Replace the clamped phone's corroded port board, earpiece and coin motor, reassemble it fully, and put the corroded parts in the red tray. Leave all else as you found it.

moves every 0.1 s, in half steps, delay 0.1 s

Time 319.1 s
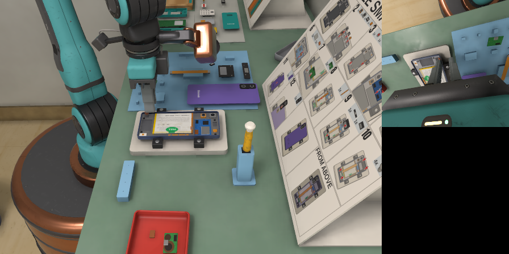C542 R475616398500600500502500600019

R491486487504500500500
R485488479507500500500
R487490480507500500500
R490494486
hold
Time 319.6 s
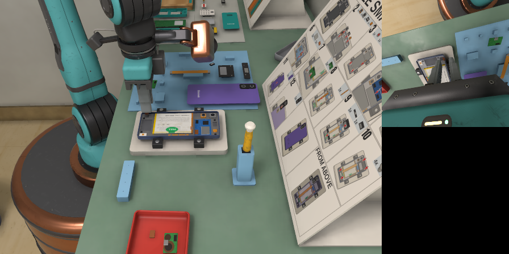C542 R473614395500600503502497600019

hold
hold
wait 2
R500506500517500499492
R500512500529502499500
R501520498531502500500
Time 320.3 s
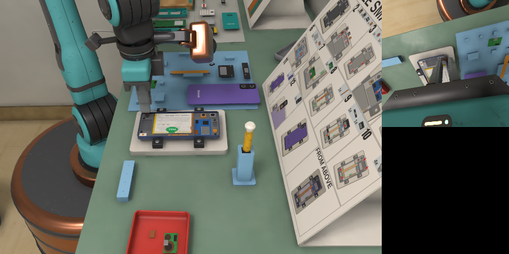C542 R473615395500600506502494600011

R501520498519500500500
R498514499502500501500
R498506499488500500500
hold
R500498500491500499500
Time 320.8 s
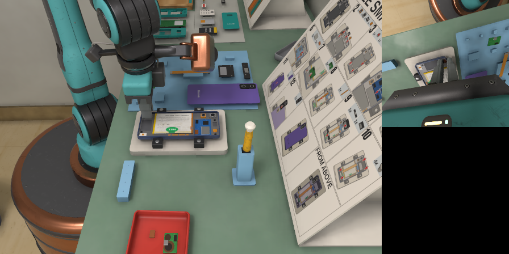C542 R473618395500599514503486599011

hold
R499498502498500499489
hold
R496500502
hold
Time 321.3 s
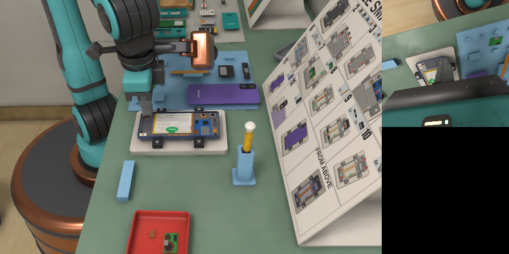C542 R474618395501599511502489599000

hold
hold
hold
hold
hold
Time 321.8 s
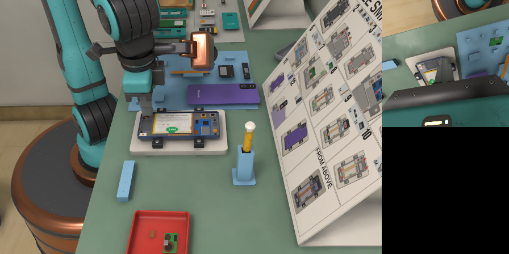C542 R473618395501599511502489599000

R498494499
R498486499
R497474501
R499466502
R499470502
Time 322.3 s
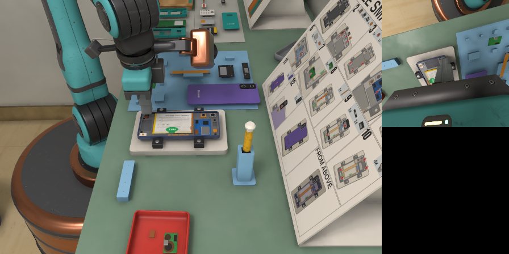C542 R473616394501599511502489599000

hold
hold
hold
hold
R500500504509500496500
R501504506517498492500
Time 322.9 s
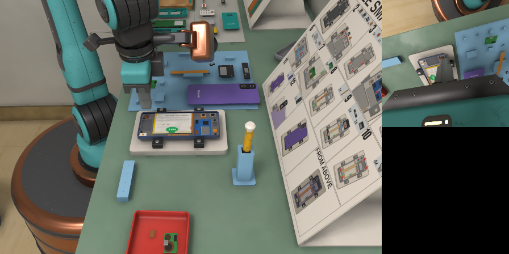C542 R473613395501599511502489599000

R504508509525498490500
R504508509527498486500
R503508511530498486500
R502506508529498488500
R503506507522498491500
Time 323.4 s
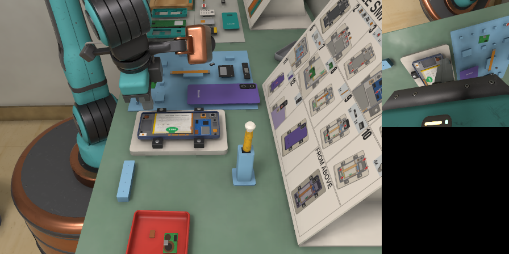C542 R474614396508596527500473596000

hold
hold
hold
hold
hold
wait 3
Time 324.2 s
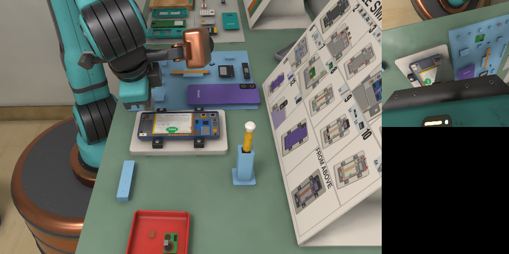C542 R475615397510593534498466594000

R496502500499502509500
R494506499498502518500
R494510499500500519500
R497510498
R498508496
R498504496
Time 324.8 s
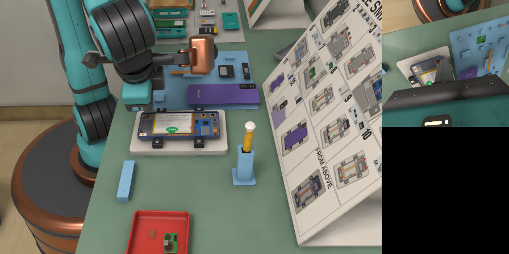C542 R474617396503594534501466594000

R498502496
R498500496
R500498496
R500498496
hold
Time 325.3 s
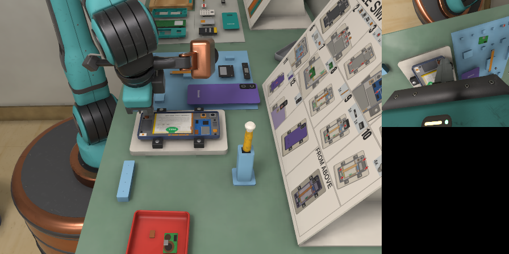C542 R474618395502594534501466594000

R499498497
hold
hold
hold
hold
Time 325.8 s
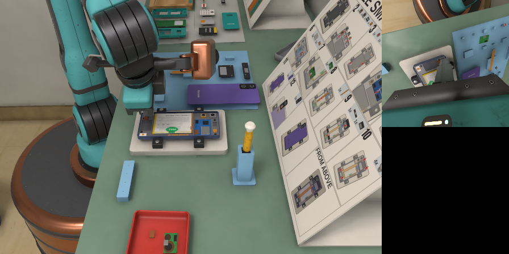C542 R474617394502594534501466594000

R498496503
R498494503
R498488503
R499486502498500499513
R499486497487502499500
R500490493474502496500
R500492488463502495500
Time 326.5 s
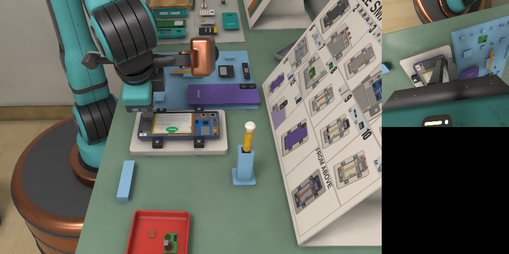C542 R474616395502594533502467594013

R500494486458502495500
R501494484457502494500
R498496485457502494500
R497496489468500494500
hold
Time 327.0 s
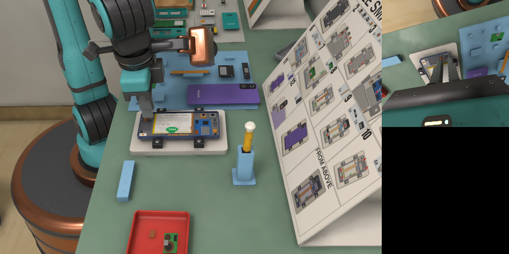C542 R474615392506599509502491600013

hold
hold
hold
hold
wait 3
R499502497506500499504
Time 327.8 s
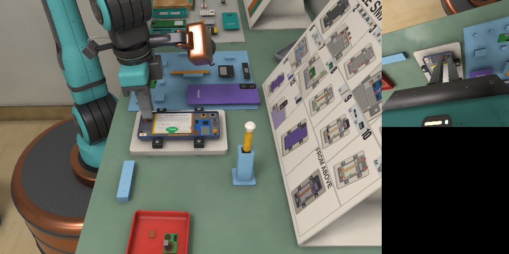C542 R474615391507600500502500600013

R500506496509500496500
R500506496509500496500
R499504497507500497495
R497504501
R497504501
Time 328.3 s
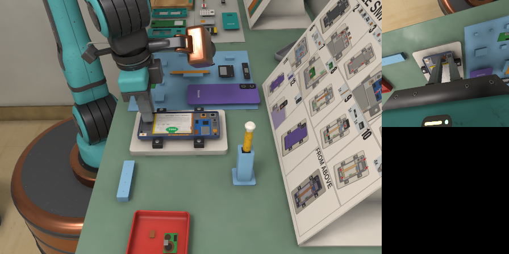C542 R475616390509599505502495600012

hold
hold
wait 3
R499502502
R499506502
R499510502
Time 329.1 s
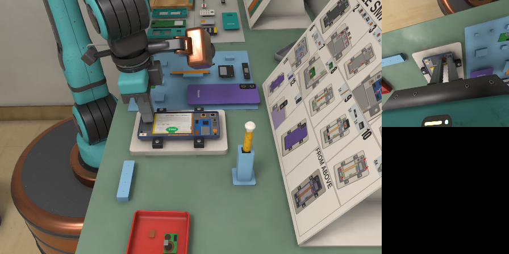C542 R475617390509599505502495600012

R497510501
hold
hold
hold
R498498503
hold
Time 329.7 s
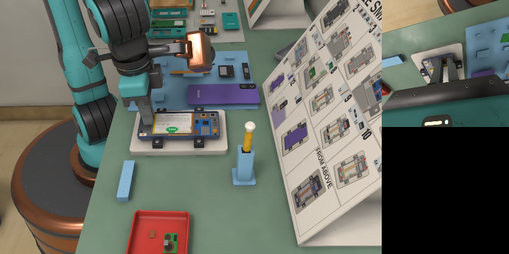C542 R475618390509599505502495600012

R499498506
R499498506
R499498506
hold
hold
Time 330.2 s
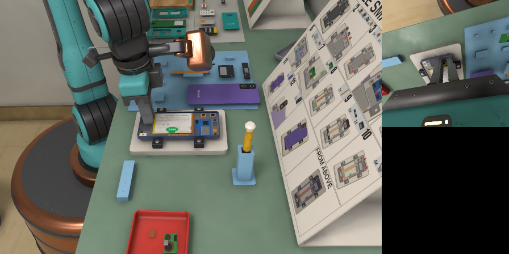C542 R475619391509599505502495600012

hold
hold
hold
R498498499
hold
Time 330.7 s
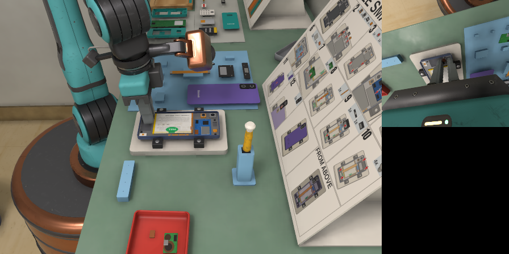C542 R475619391509599505502495600012

hold
hold
R497498501500500500497
hold
hold
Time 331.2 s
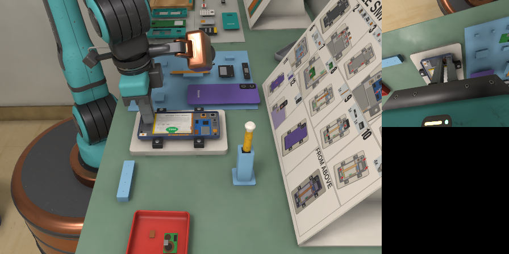C542 R475619391509599505502495600008

hold
hold
hold
hold
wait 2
R498498499500500500492
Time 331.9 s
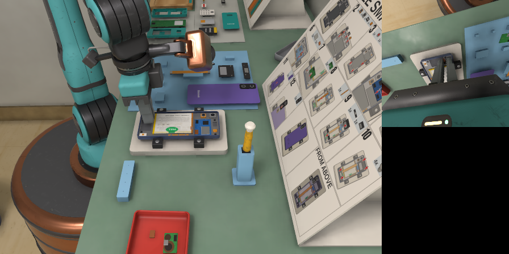C542 R475619391509599505502495600008

R498498496
hold
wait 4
R499496502
R499494502
R499492502
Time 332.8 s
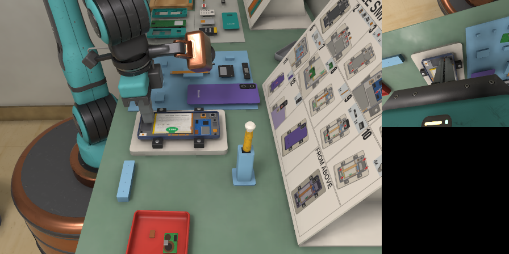C542 R475618390509599505502495600001

R499488502
R497480501
R497474501
R497476501
hold
